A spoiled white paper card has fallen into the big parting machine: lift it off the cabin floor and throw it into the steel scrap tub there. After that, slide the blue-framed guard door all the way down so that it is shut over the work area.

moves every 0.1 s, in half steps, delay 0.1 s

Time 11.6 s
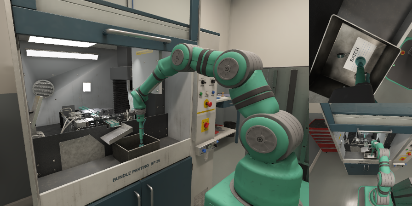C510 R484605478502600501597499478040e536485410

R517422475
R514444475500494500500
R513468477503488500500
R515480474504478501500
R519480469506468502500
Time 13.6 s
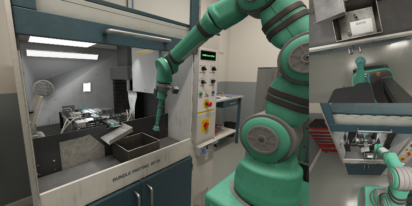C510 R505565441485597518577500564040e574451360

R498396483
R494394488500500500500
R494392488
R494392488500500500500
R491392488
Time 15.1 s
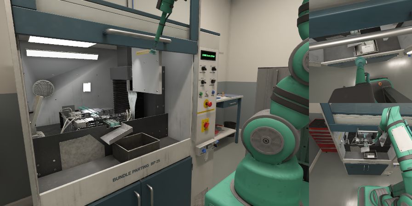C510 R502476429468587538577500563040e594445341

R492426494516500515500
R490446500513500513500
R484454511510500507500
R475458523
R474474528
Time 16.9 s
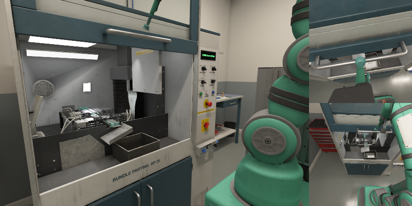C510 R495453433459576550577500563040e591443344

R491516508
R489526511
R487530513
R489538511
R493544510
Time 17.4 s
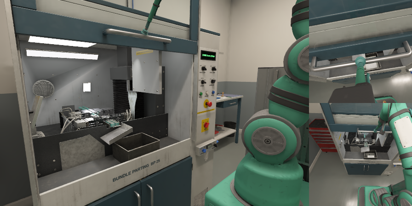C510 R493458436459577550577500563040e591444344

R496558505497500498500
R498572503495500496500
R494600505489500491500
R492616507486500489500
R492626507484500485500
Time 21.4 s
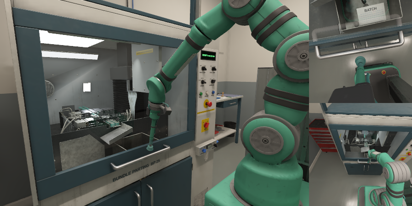C510 R499585428487598516578500563040e565454366

R517456478
R511472486
R505488494
hold
hold
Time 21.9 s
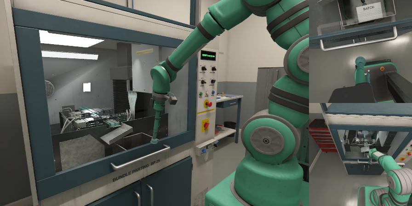C510 R502576424487598515578500563040e574451358

hold
hold
hold
hold
hold
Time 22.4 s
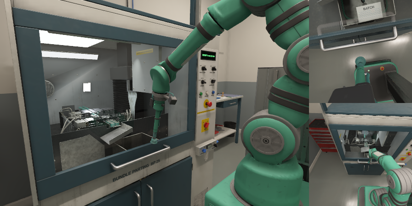C510 R502576424487598515578500563040e574451359

hold
hold
hold
hold
hold
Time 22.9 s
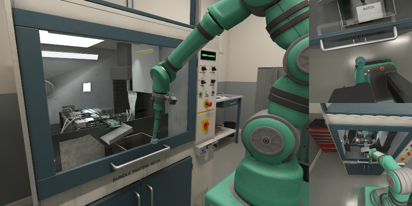C510 R502576424487598515578500563040e574451359

done
